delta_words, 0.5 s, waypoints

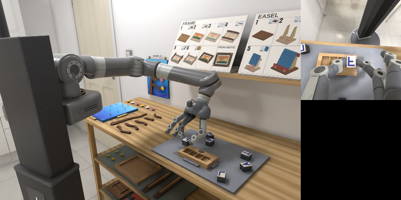R 138 461 867, -43 83 -35, -67 -4 74, 22, tips 0 -23 176, 30 95 176, 0 22 178, -30 95 176. Camera 555, -2 30 95, 100 6 0

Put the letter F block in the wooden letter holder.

R down 13 cw 2 close 15t500514495m500478491r500500500
